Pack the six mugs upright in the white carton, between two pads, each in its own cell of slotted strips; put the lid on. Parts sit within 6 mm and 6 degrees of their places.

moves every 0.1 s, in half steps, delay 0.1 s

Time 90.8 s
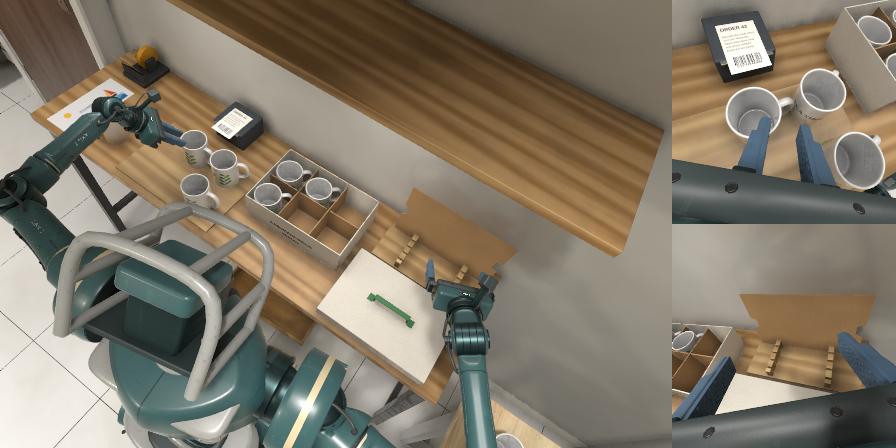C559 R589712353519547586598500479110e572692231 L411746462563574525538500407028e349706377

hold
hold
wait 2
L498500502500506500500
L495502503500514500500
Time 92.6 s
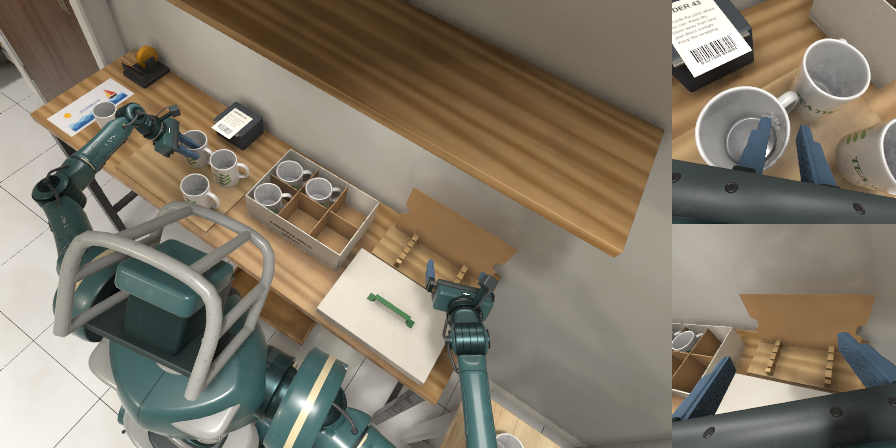C559 R589712353519547586598500479110e572692231 L421766465567574509513500401028e363717388

hold
L498500500500500500471
hold
hold
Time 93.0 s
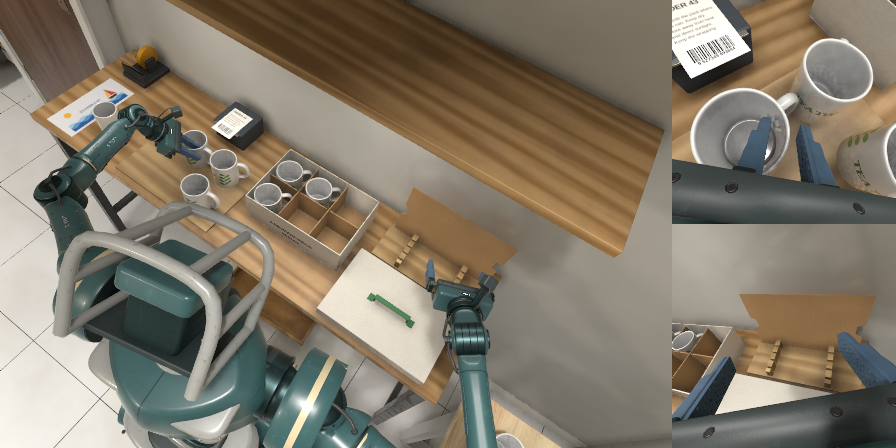C559 R589712353519547586598500479110e572692231 L421766465567574509514500401028e363717388

hold
hold
hold
hold
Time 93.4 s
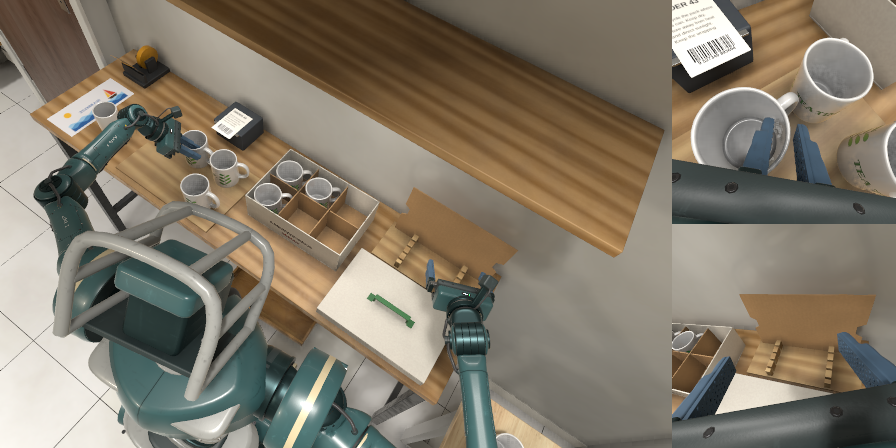C559 R589712353519547586598500479110e572692231 L421766465567574509514500401013e363717388

hold
hold
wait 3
L500476500
L500450500
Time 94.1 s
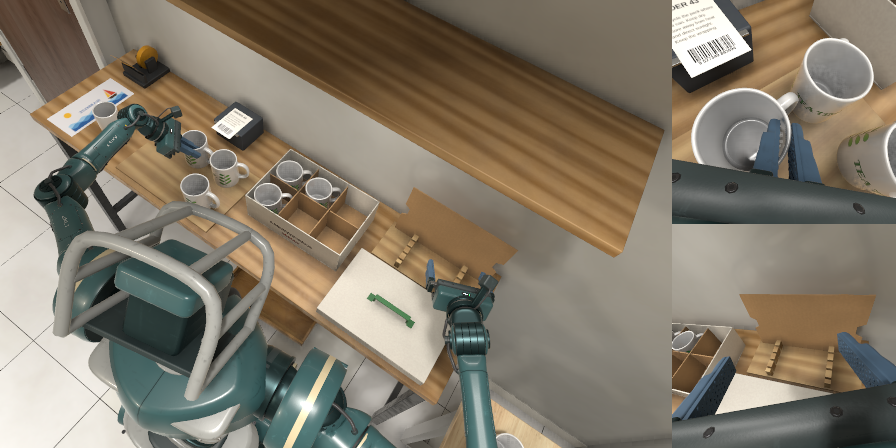C559 R589712353519547586598500479110e572692231 L421766465566574509513500401010e363716388

L502418502
L502398500
L500388500
L503392497500500498500
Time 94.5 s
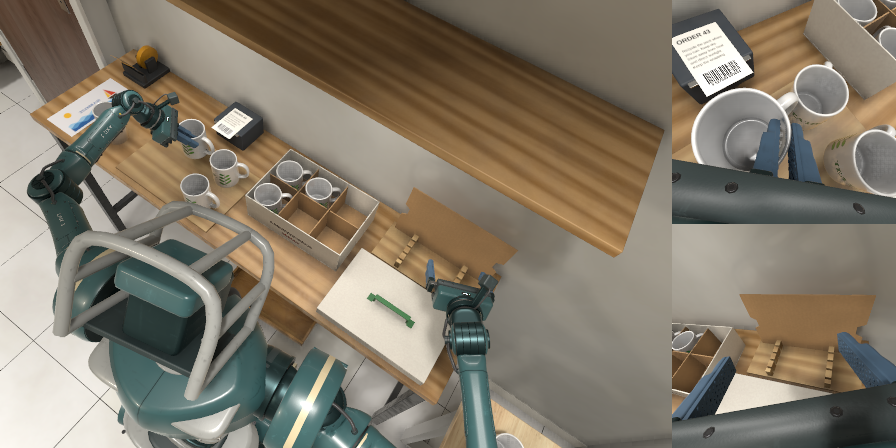C559 R589712353519547586598500479110e572692231 L421751465566574509513500401010e362712388

L524404485500494498500
L547426472502488498500
L571456457502484498500
L584486447500482498500
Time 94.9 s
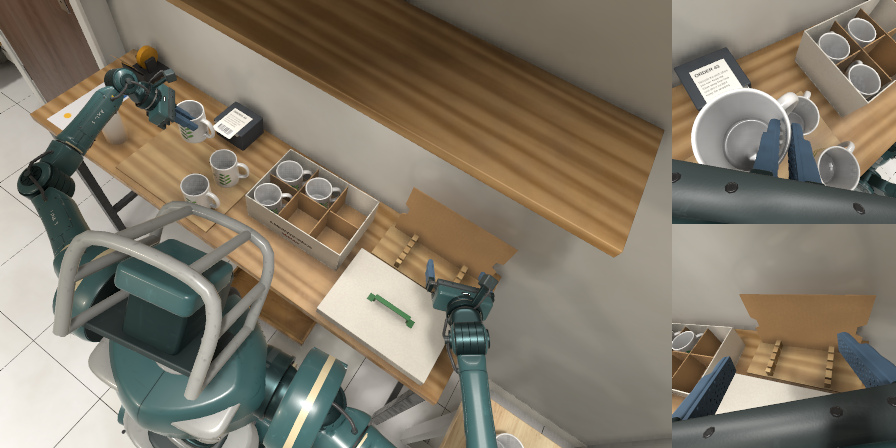C559 R589712353519547586598500479110e572692231 L426731462566574512518500402010e359706388

L591500442500480498500
L591502442500478498500
L591502441500478500500
L589500442500480500500e521498517
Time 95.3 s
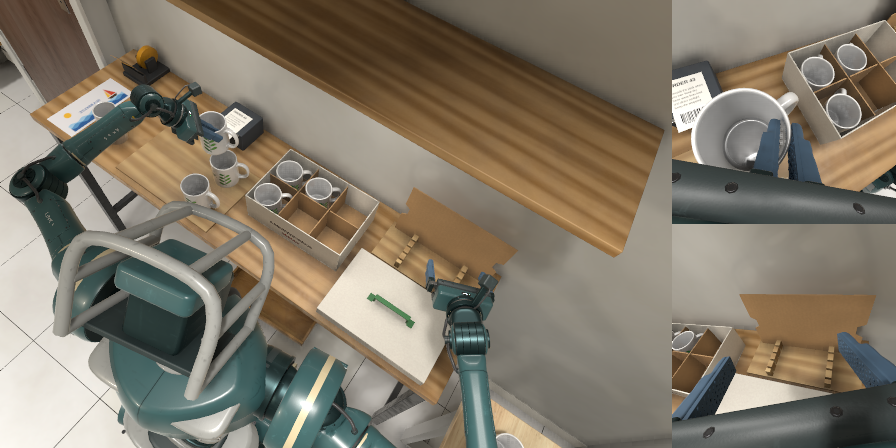C559 R589712353519547586598500479110e572692231 L445730450563574523533500406010e357706386

L591500442500480498500
L588498444500480498500
L591500442498480500500
L591500442500478500500
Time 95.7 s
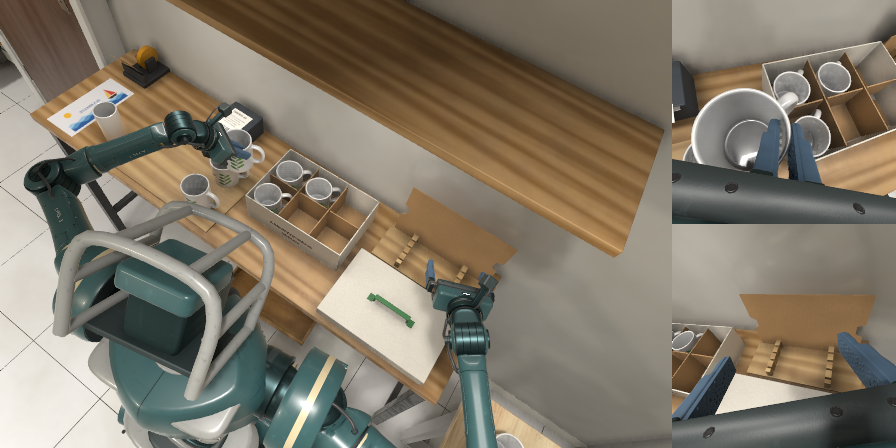C559 R589712353519547586598500479110e572692231 L467730436558574533549501413010e368707393

L589502440500478498500
L586500444500480498500e588506536
L586500444500480500500
L586500444500478500500
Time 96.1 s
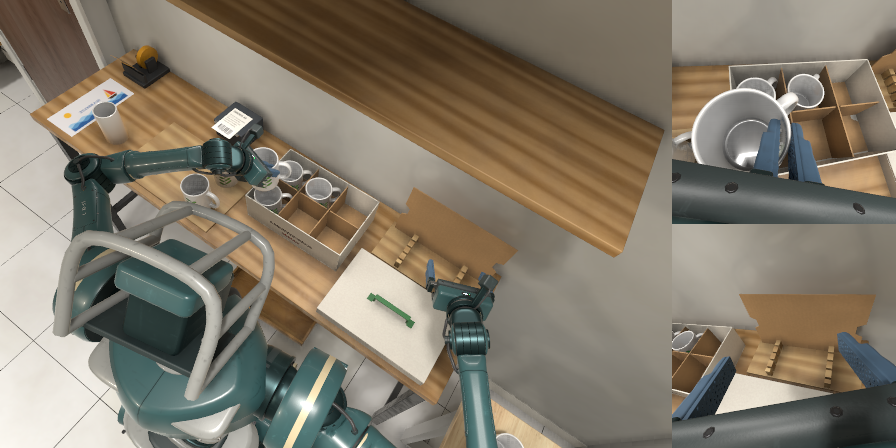C559 R589712353519547586598500479110e572692231 L484731425553574541561500421010e382709399

L586502444500478500500
L579502450500480500500
L558500462500486500500
L537498473500492500500
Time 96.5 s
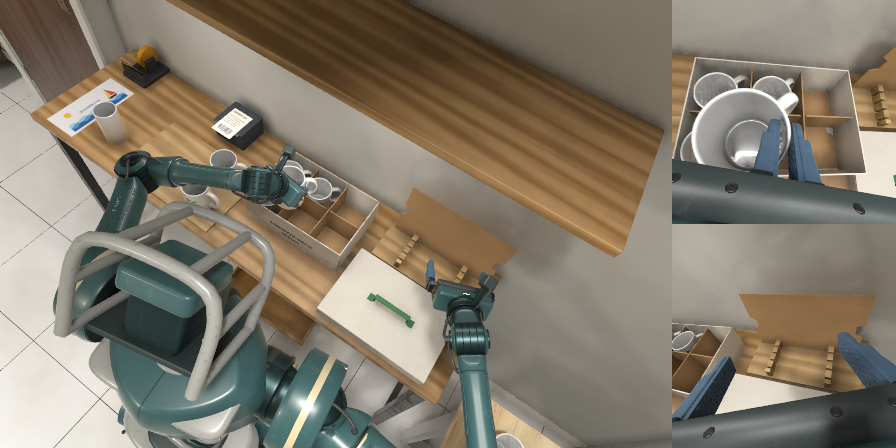C559 R589712353519547586598500478110e573692231 L502731413545575549573501432010e407711404

L517498487
hold
hold
hold
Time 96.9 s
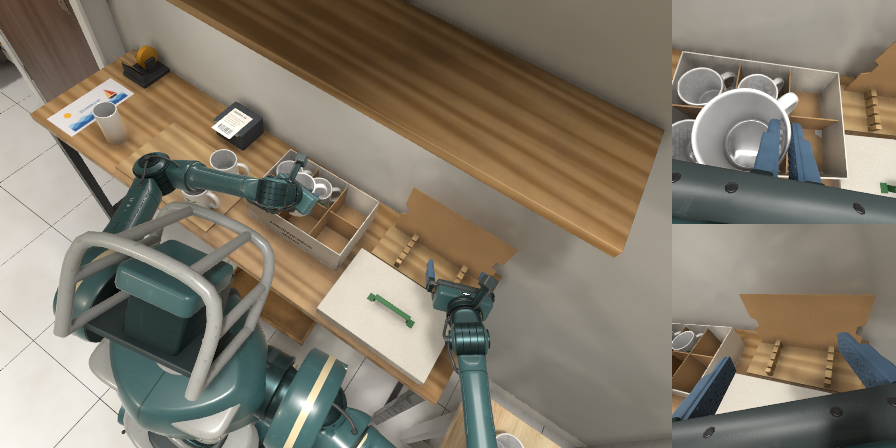C559 R589712353519547586598500479110e573692231 L507731410543575551576501435010e414711403

L504520501
L507542504502502502500
L507560504
L502566502502502502500
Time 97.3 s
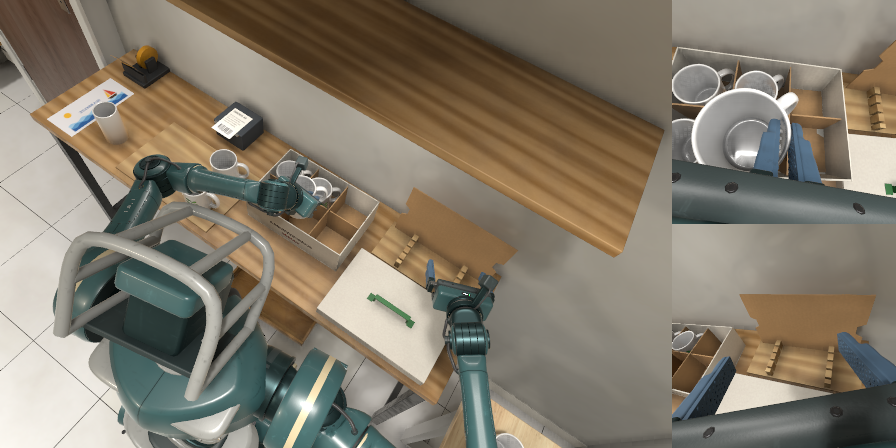C559 R589712353519547586598500479110e572692231 L508736410543575551575501434010e414713403

L492568498
L486566497e479526493
L491566496e483526492
L497568497e492530490
